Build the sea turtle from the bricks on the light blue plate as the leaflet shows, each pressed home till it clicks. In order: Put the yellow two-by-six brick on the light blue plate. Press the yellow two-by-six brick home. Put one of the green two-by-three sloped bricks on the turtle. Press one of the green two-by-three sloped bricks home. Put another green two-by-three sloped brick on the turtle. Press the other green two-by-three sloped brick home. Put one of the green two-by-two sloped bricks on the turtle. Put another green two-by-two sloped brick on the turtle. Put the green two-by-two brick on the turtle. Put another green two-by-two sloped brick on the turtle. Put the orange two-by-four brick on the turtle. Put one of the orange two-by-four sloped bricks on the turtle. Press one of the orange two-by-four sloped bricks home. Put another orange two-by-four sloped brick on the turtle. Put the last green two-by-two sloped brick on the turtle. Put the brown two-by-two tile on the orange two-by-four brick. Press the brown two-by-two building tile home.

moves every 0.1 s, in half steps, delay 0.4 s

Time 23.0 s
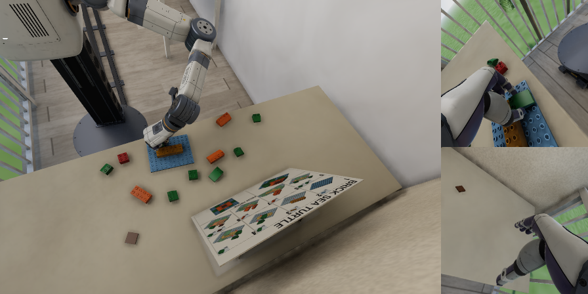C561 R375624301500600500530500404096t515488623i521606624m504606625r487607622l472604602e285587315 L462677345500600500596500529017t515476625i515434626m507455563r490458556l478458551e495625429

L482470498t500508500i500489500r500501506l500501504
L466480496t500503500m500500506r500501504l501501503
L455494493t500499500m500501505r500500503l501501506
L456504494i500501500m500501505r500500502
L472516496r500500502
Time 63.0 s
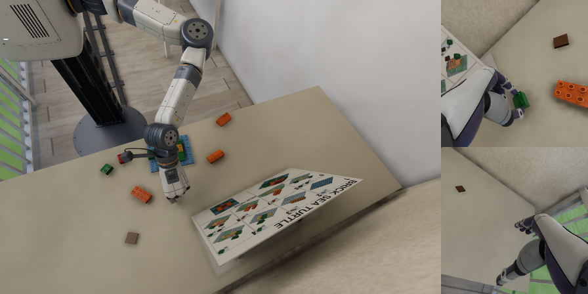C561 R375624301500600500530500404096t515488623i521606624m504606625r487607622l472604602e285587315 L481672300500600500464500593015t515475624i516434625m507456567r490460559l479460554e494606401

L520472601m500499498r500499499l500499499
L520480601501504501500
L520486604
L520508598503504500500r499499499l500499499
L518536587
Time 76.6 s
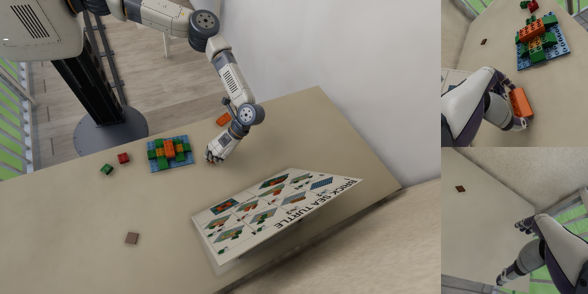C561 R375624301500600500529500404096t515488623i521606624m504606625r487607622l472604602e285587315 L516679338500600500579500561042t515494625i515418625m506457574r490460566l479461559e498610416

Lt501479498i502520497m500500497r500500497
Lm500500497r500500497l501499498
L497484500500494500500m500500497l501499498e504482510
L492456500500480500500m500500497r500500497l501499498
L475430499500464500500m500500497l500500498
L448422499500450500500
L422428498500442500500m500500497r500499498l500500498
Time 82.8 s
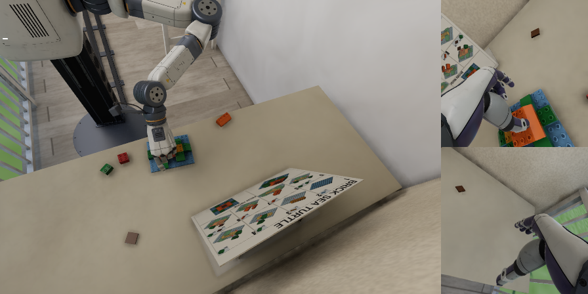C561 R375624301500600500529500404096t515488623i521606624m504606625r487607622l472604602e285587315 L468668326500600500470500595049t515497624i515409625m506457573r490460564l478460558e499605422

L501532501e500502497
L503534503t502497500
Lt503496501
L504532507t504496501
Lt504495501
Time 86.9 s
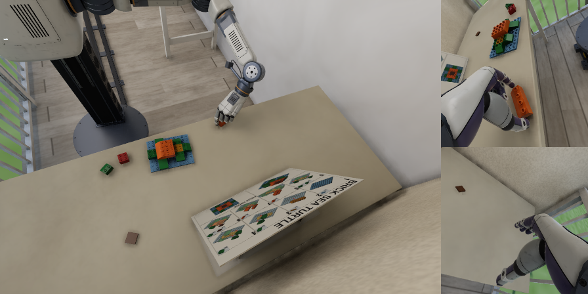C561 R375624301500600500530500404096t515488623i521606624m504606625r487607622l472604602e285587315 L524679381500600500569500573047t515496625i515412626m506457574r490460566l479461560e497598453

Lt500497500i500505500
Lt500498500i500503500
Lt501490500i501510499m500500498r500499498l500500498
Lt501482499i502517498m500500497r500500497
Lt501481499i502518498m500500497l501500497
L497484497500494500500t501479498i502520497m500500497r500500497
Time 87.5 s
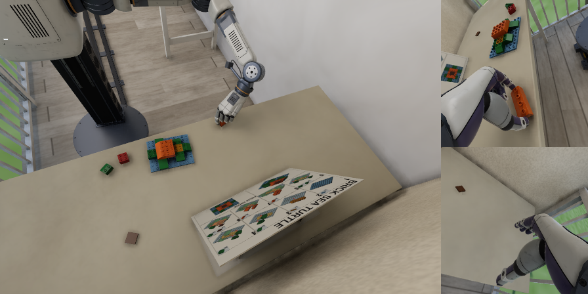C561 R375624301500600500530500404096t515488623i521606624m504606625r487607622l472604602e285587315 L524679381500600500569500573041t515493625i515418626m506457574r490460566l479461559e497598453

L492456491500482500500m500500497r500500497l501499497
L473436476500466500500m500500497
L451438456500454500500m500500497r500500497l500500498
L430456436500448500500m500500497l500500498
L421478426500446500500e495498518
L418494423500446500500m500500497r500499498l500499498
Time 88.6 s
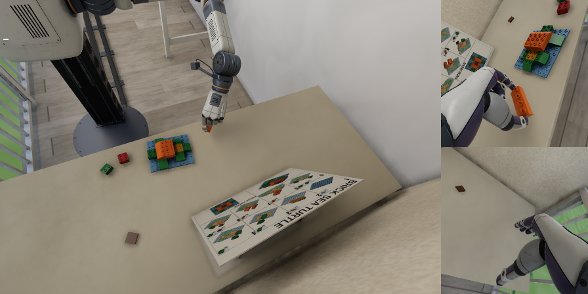C561 R375624301500600500529500404096t515488623i521606624m504606625r487607622l472604602e285587315 L504667362501600501520499598039t515492625i516419625m506456564r490459558l479460552e494595461

L437510438499456499500m500499499r499499499
L452510451499464499500
L466514466499474499500
L482510484
L493506495500494500500
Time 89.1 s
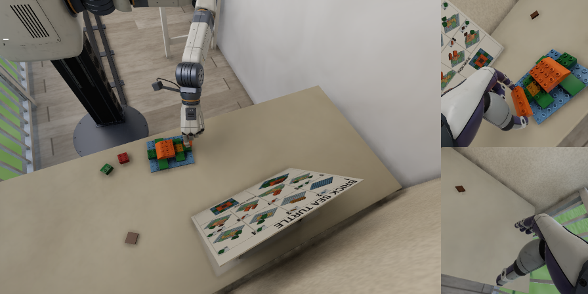C561 R375624301500600500529500404096t515488623i521606624m504606625r487607622l472604602e285587315 L486668346500600501481499598040t515492625i516419625m506455563r490458557l478459551e498599449

hold
hold
L497504500
L494508500
L494508500e502496493
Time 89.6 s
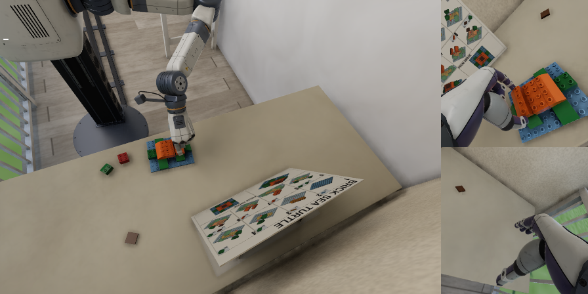C561 R375624301500600500530500404096t515488623i521606624m504606625r487607622l472604602e285587315 L481670342500600500469500595040t515492625i516419625m506455562r490458556l478459551e499601442

L497508500
L500506500
L500508500
L500508500
L500510500
hold
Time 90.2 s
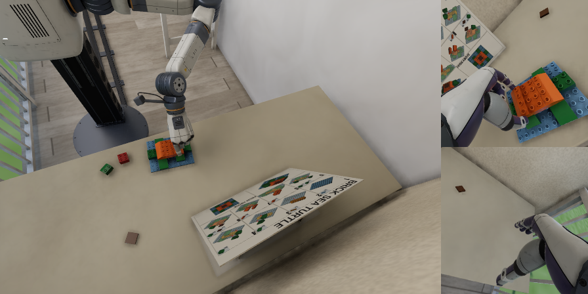C561 R375624301500600500530500404096t515488623i521606624m504606625r487607622l472604602e285587315 L481672342500600500469500595040t515492625i516419625m506455562r490458556l478459551e499601441

Lt503479498r500499499
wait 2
Lt503470496i502528494m500500501
L500510500t503465494i503533492
L500514500t504463493i504535491
L501518501
L501522501m500500499
L500524500
L500526500t502463493
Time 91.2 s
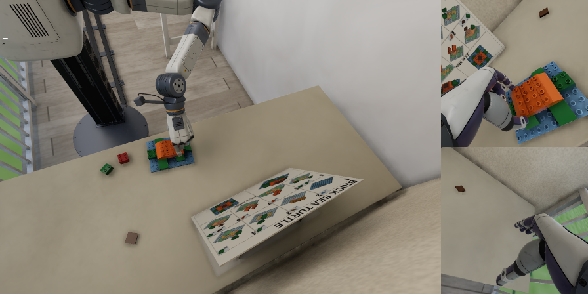C561 R375624301500600500529500404096t515488623i521606624m504606625r487607622l472604602e285587315 L481672341500600500469500595040t515492624i515420625m506455563r490457556l478459551e499601441

L501528501
hold
hold
hold
L500510500t501481498i501518497
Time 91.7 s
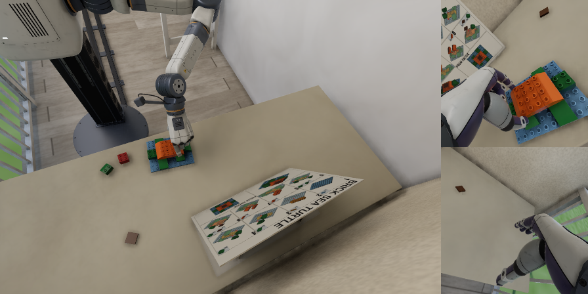C561 R375624302500600500530500404096t515488623i521606624m504606625r487607622l472604602e285587315 L481673341500600499469501595040t515492624i516421625m506455562r490457556l478459551e499601440

L500500500t501500500i500501500
L500498500t500502500i500498500
L500494503500502500500t500504500i500496500
L499468501t500506500i500490500m500501503r500501502l500501502
L493440498500506500500t500504500i500490500m500501506r500503503l501503503
L465432486500516500500t501500500i500494500r500502506l501502505
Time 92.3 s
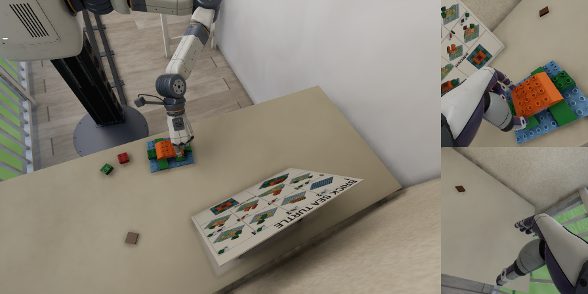C561 R375624301500600500529500404096t515488623i521606624m504606625r487607622l472604602e285587315 L481673341500600500469500595042t515494624i515419625m506455562r490457556l478459551e499601441

L433444475500528500500t500498500i500499500m500500506r500501504
L407464464500534500500m500500506
L395482460500536500500r500500502l500500502
L391496459501536501500t500499500m500500503r500500502e502508419
L391500459501536501500r500500502l500500502
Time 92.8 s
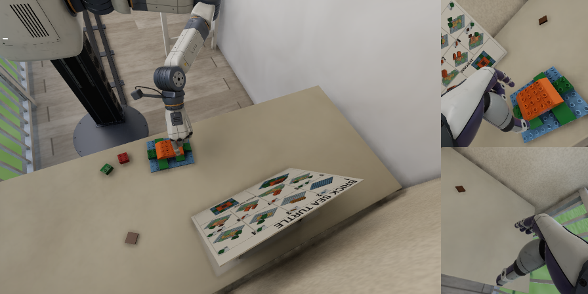C561 R375624301500600500530500404096t515488623i521606624m504606625r487607622l472604602e285587315 L476663340500600500477500597051t515499624i515409625m506456568r490460560l479461555e499600440

L391500459500536500500r500500502
L393502460500536500500r500500502l501500502
L393506460500536500500r500500502
L395514460499536501500
L404534464499534501500e474522418
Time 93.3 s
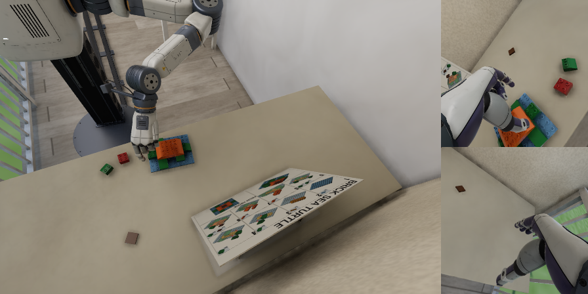C561 R375624301500600500530500404096t515488623i521606624m504606625r487607622l472604602e285587315 L451659330500600500507500600050t515497624i515409625m506456574r490460564l478461558e499602421

L418552470500532500500e472526428
L447558481500528500500e479524454
L473550492499520501500e487518477
L493530498499510501500e496512496
hold
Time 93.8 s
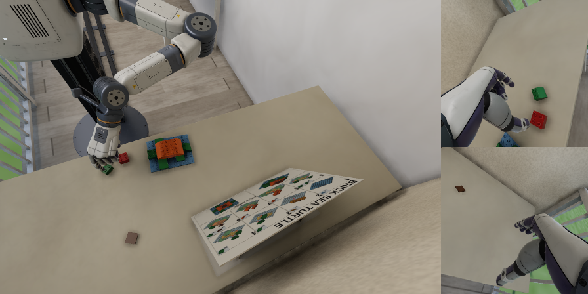C561 R375624301500600500529500404096t515488623i521606624m504606625r487607622l472604602e285587315 L425663321500600500537500593050t515497624i515409625m506456574r490460566l479461560e493608399

hold
hold
L501518501t500495500i500505500
L501534504
L501538504t500495500i500505500
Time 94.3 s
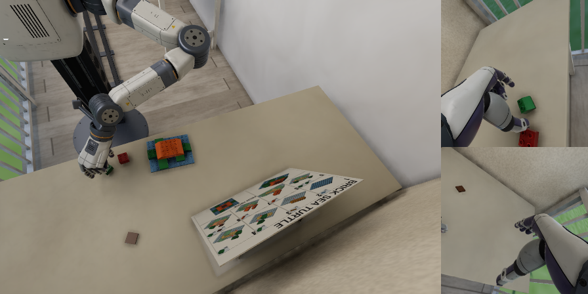C561 R375624301500600500530500404096t515488623i521606624m504606625r487607622l472604602e285587315 L420672319500600500548500588050t515497624i515409625m506456574r490460566l479461560e492611396

L501528501t500495500i500505500
L501516499i500505500
L500508500t500496500i500505500
Lt500496500i500505500
Li500505500
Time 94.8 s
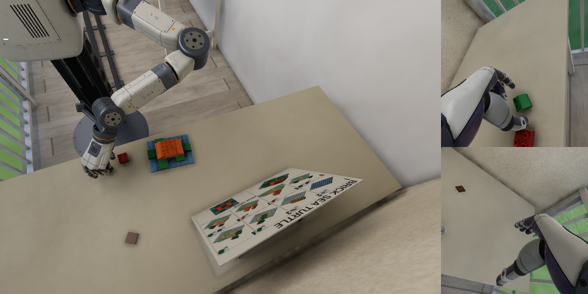C561 R375624301500600500530500404096t515488623i521606624m504606625r487607622l472604602e285587315 L420677319500600500548500588042t515492624i515415625m506456574r490460566l479461560e491614397

Lt500497500i499505500
Lt500496500i499505500
Lt500496500i500505500
Lt500496500i500505500
Lt500496500i500505500
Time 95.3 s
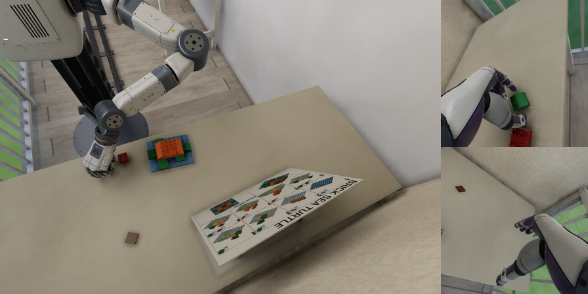C561 R375624301500600500529500404096t515488623i521606624m504606625r487607622l472604602e285587315 L420679319500600500547500588032t515486624i515423625m506456574r490460566l479461560e491614397

Lt500496500i500505500
Lt500496500i500505500
Lt500496500i500505500
Lt500496500i500505500
Lt500499500i500501500
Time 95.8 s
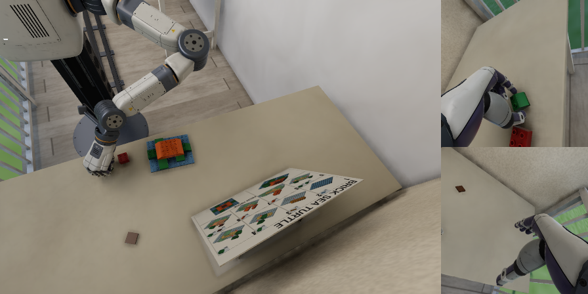C561 R375624301500600500529500404096t515488623i521606624m504606625r487607622l472604602e285587315 L420679319500600500547500588023t515481624i515430625m506456574r490460566l479461560e491614397

Lt500493499i501508498r500500499l500500499
Lt501486496i502515495m500500497r500500497l500500497
Lt502480495i503519494
Li503518494m500500497r500500497l501500497
Lt502480495i503519494m500500497r500500497l501499497
L504484502500492500500m500500497
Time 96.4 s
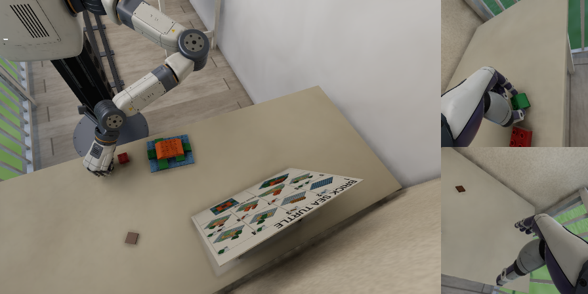C561 R375624301500600500530500404096t515488623i521606624m504606625r487607622l472604602e285587315 L420679319500600500547500588017t515477625i515435626m506456574r490460565l479461559e491614397

L510454505500482500500m500500497r500500497l500500498
L529430511500468500500m500500497r500499497l500500498
L554426523500458500500
L579436533500452500500m500500497r500499498l500499498e527466565
L596452539500450500500e527464576
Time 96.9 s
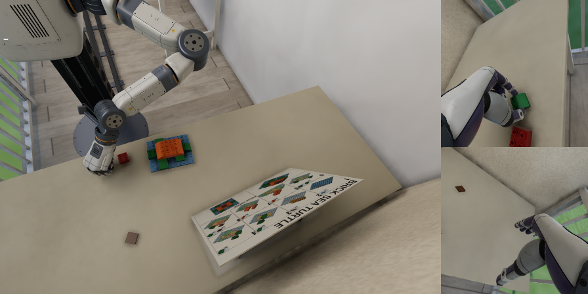C561 R375624301500600500530500404096t515488623i521606624m504606625r487607622l472604602e285587315 L421677320500600500544500590016t515476624i515435625m506456569r490460561l479460555e492613397

L603472541500450500500m500500497r500499498
L606490541501450499500
L596510536501454499500m500499498l500499499
L575534531500460500500
L549546520500468500500
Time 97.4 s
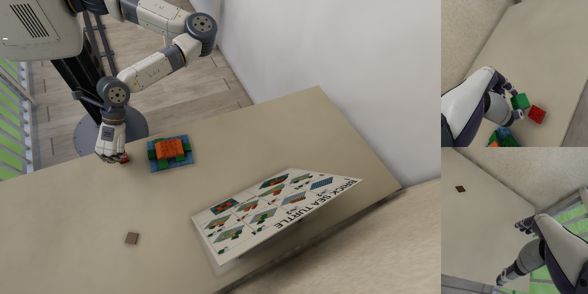C561 R375624301500600500530500404096t515488623i521606624m504606625r487607622l472604602e285587315 L438662326500600499509501600016t515476624i515435625m507456565r490459557l479460552e498606414

L525544510501476499500
L508530503501486499500
L500514500500494500500
hold
hold
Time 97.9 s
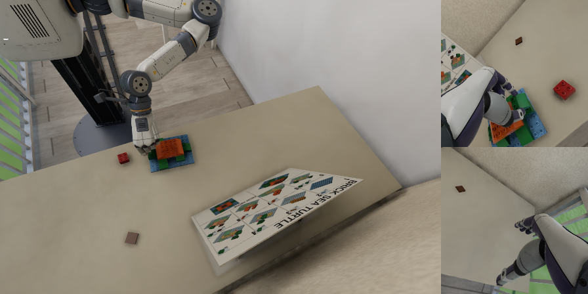C561 R375624301500600500530500404096t515488623i521606624m504606625r487607622l472604602e285587315 L456667334500600499474501597016t515476624i515435625m507455562r490458556l478459551e499606425

hold
L504502502
L508506503
L508508503
L504508502
L500506500
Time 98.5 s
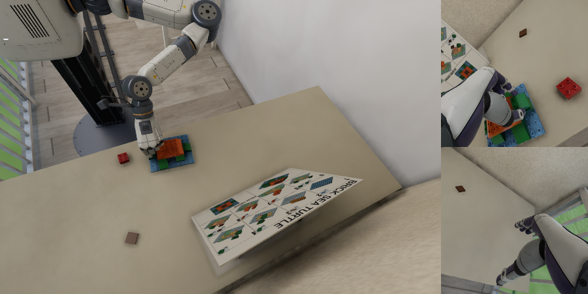C561 R375624301500600500529500404096t515488623i521606624m504606625r487607622l472604602e285587315 L457670334500600500470500595016t515476624i515435625m507455562r490458556l478459551e499607424

L499508499
L499508499
L500510500
L500514500
L500516500
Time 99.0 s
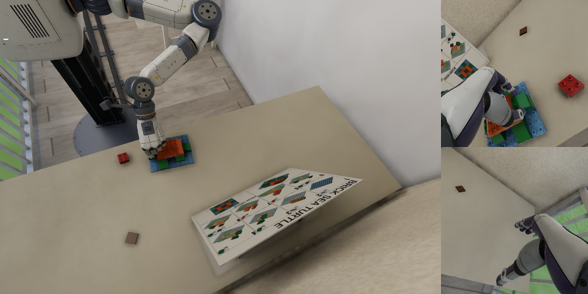C561 R375624301500600500530500404096t515488623i521606624m504606625r487607622l472604602e285587315 L458672335500600500470500595016t515476624i515435625m507455562r490458556l478459551e499607425

L500516500
hold
hold
L500504500t501490498i502509498
L500500500t500501500i500501500
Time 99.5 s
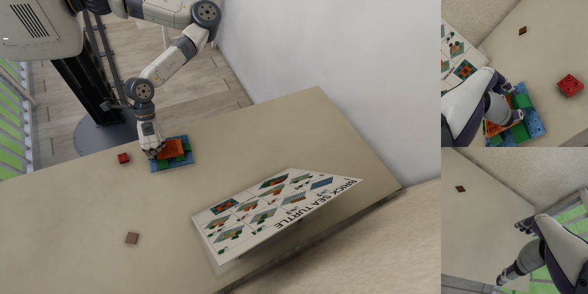C561 R375624301500600500530500404096t515488623i521606624m504606625r487607622l472604602e285587315 L458673334500600499470501595016t515476624i515436625m507455562r490458556l478459551e499608425

L500498500t500502500i500498500
L500496500t500504500i500496500
L499482501t500507500i500490500m500500502r500501502l500501501
L500464500i500491500m500501506r500503503l501503503
L500448500t500501500i500494500r500501506l501502505
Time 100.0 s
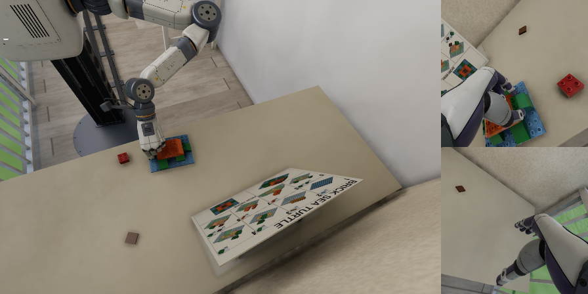C561 R375624301500600500529500404096t515488623i521606624m504606625r487607622l472604602e285587315 L458673334500600500470500595019t515478624i515434626m507455562r490458556l478459551e499608425

L500442500m500500506r500501504
L500460500m500500506r500501503l500500502e501482501
L500482500r500500502l500499503
Lm500501504r500500502
Lr500500502l500500503
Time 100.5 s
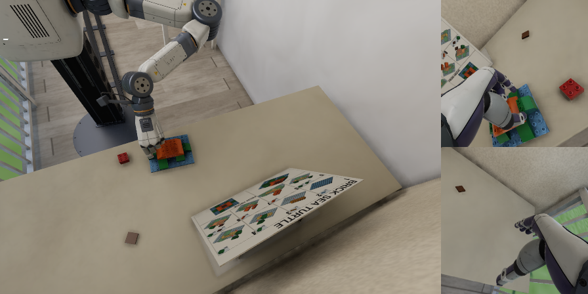C561 R375624301500600500529500404096t515488623i521606624m504606625r487607622l472604602e285587315 L458664335500600500470500595028t515483624i515424626m507456568r490460561l479461555e499605426

Lr500500502
Lt500501500i500499500
Lt500507501i499491501
Lt500518502i499480501
Lt500525500i500475499r500500501
Lt501522497i501480497
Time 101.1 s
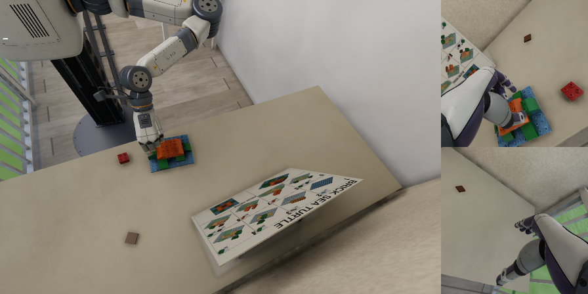C561 R375624301500600500530500404096t515488623i521606624m504606625r487607622l472604602e285587315 L458662335500600500470500595027t515482624i515424626m507457574r490460565l478461559e500604426

hold
hold
hold
hold
hold
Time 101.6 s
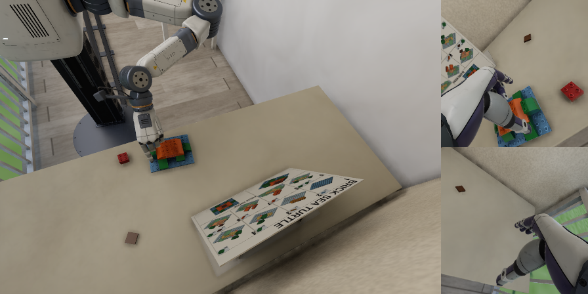C561 R375624301500600500529500404096t515488623i521606624m504606625r487607622l472604602e285587315 L458662335500600500470500595069t515510624i515396624m507457574r490460566l478461559e500604426

hold
L498502469500506500500t500485501i500511501
L497504438500510500500t500483499i500512501
L492506406500514500500t500484496i500513499
L493506395500516500500t500488489i500511489
L492504388500518500500t500489485i501513483e478508409
L493504386500518500500t500494490i501511485e474504410
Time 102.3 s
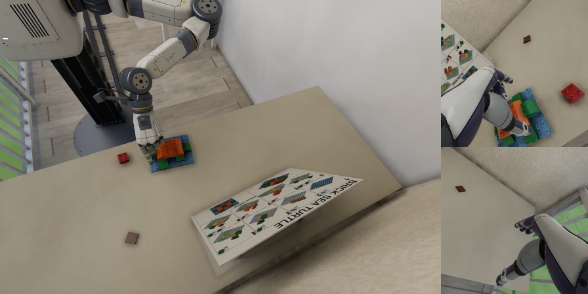C561 R375624302500600500529500404096t515488623i521606624m504606625r487607622l472604602e285587315 L458662329500600500473500596054t516500624i515405626m507457574r490460566l478461559e499605421

L493506386499518499500t500495493i500503493e467506408
L492508388499516499500t499500499i499499501e463508412
L492508388497516500500t500496499i500502501m500500499r500499499l501500499
L493508389497518500500t500500501i500501499m499500500r500499500l501500500
L493512389499518499500t500496499i501506497m500500498r500499498l500500499
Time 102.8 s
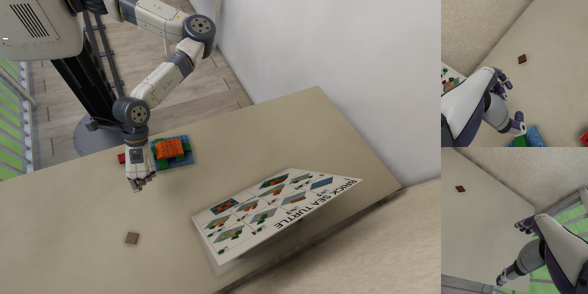C561 R375624301500600500529500404096t515488623i521606624m504606625r487607622l472604602e285587315 L456663302500600501488499599030t516485609i516423608m507457574r490460566l478461559e493607399

L495520391500518500500t500492499i501508497m500500497r500500497l500500497
L494538402499516501500t500500498i500499499m500500501r500500501l500500501
L496554419497516500500m500500502
L496560449499512499500l500500502
L498552474499508499500
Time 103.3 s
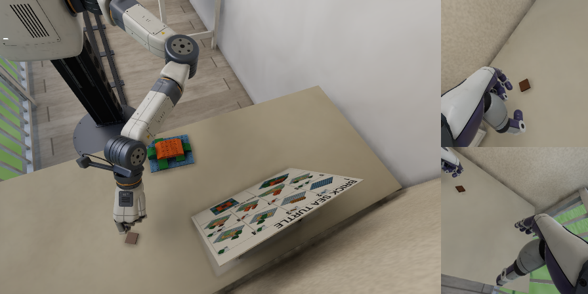C561 R375624301500600500529500404096t515488623i521606624m504606625r487607622l472604602e285587315 L454666274500600501503499600023t516480608i517427607m506457572r491459564l479461558e480610377

L502534493499504499500
hold
hold
hold
L497518506e503502503
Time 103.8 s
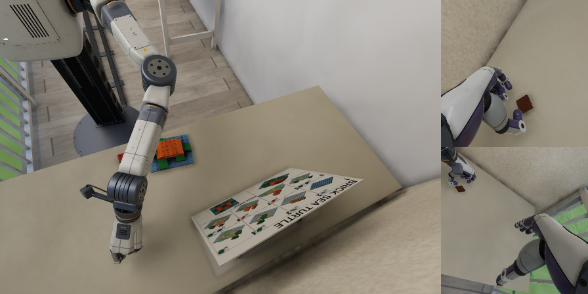C561 R375624301500600500530500404096t515488623i521606624m504606625r487607622l472604602e285587315 L453678263500600501513499599028t516482606i516423607m506457574r491459566l479461560e468617367

L495534510e501510504
L498538510e500514506
L498528504e497512503
L500516500
L500508500
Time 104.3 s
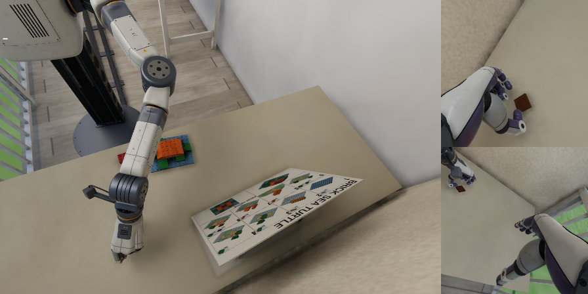C561 R375624301500600500530500404096t515488623i521606624m504606625r487607622l472604602e285587315 L453682264500600500513500599028t516483606i516423607m506457574r491459566l479461559e468618367

L500502500
hold
hold
Lt501495500i501505501
hold
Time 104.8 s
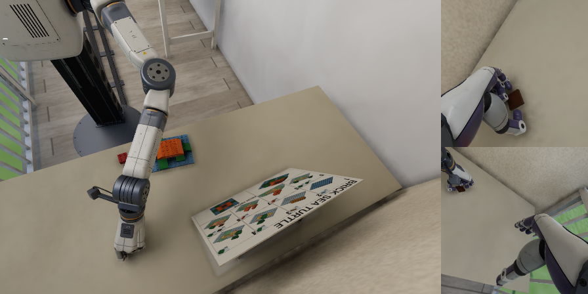C561 R375624301500600500529500404096t515488623i521606624m504606625r487607622l472604602e285587315 L453686264500600500513500599028t516483606i516423607m506457574r491459566l479461559e468620367

hold
Li500505500
Lt500499500i500505500
Lt500501500i500505500
Lt500504500i501505500
Li501505500
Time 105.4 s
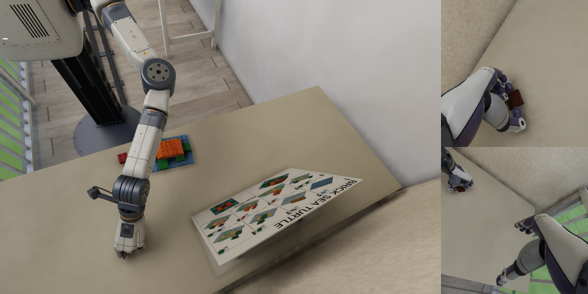C561 R375624301500600500529500404096t515488623i521606624m504606625r487607622l472604602e285587315 L453686264500600500513500599020t517478606i517429608m506457574r491459566l479461559e468620367

L500502500i501505500
Li500505500
L500504500i500501500
Lt500497499i500502498m500500499r499500499
L500506500t500494499i501504498m500500497r499500497l500500498
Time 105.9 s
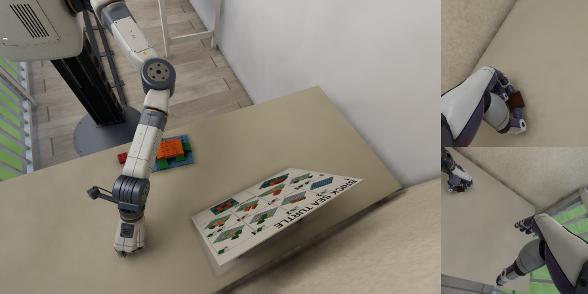C561 R375624301500600500530500404096t515488623i521606624m504606625r487607622l472604602e285587315 L453686264500600500513500599020t517481606i518437608m506457574r491459566l479461559e468620367

L500504500t500493499i501505497l501500497
Li501506497m500500497r500500497
Lm500500497r500500497l501499497
Lm500500497
L500504500t499497498m500500497r500500497l500500498
Lm500500497r500499497l500500498
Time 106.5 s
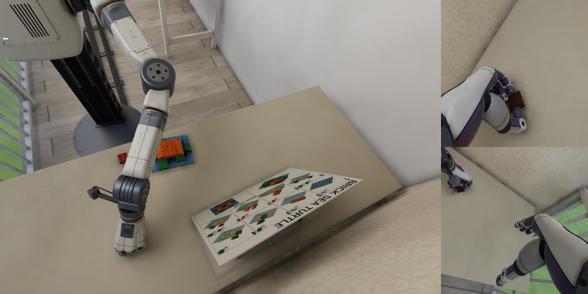C561 R375624301500600500530500404096t515488623i521606624m504606625r487607622l472604602e285587315 L453686264500600500512500599017t517478607i518436608m506457572r490460563l479461557e467620367

hold
Lm500500497r500499497l500499498
hold
hold
L503474506500496500500m500499498r500499499l500499499
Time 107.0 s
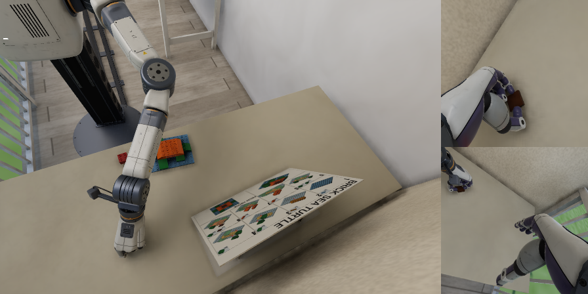C561 R375624301500600500530500404096t515488623i521606624m504606625r487607622l472604602e285587315 L453686264500600500513500599017t517477607i517435608m506456567r490459559l479460554e468620367

L505444517500492500500
L514424544500488500500
L521432576500484500500
L529452599500482500500
L530470606500484500500e573476594
L531484610501484501500e564478596
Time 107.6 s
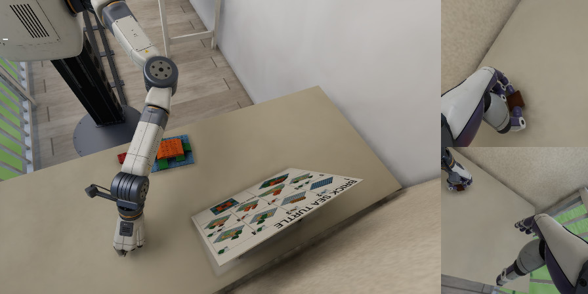C561 R375624301500600500530500404096t515488623i521606624m504606625r487607622l472604602e285587315 L453679266500600500509500600017t517477607i517435608m506455563r490458557l478458552e474615371

L529488612501484501500
L531490613501484501500
L531488613501484501500
L532490615501482501500
L529490612501484501500
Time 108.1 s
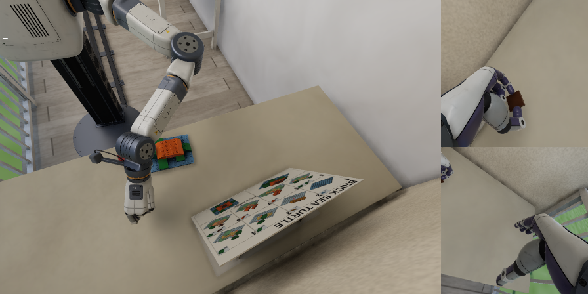C561 R375624301500600500530500404096t515488623i521606624m504606625r487607622l472604602e285587315 L460669291501600499495501600017t517477607i517435608m506455563r490458557l478458551e491610394

L531492610503484500500
L531496610503484500500
L527506600501484501500
L522518583501486501500
L515526554
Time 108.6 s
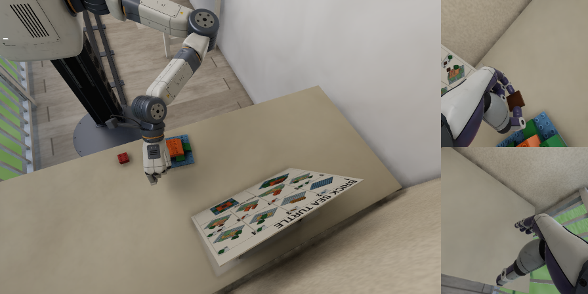C561 R375624301500600500530500404096t515488623i521606624m504606625r487607622l472604602e285587315 L467667318500600499481501598017t517477607i517435608m506455563r490458557l478458551e499606420

L509528527501494499500
L504520510
hold
hold
hold
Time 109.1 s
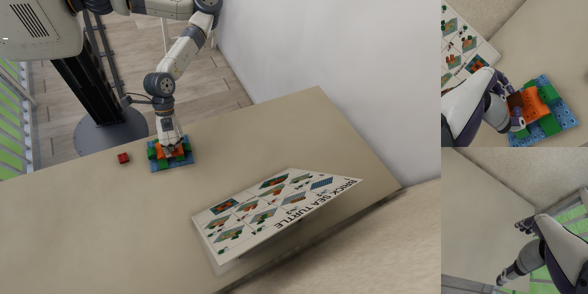C561 R375624301500600500530500404096t515488623i521606624m504606625r487607622l472604602e285587315 L473670339500600500470500595017t517477607i517435608m506455563r490458557l478458551e499603437

L500504497
L500508497
L501510499
L500508500
L500506500
L500506500500502500500
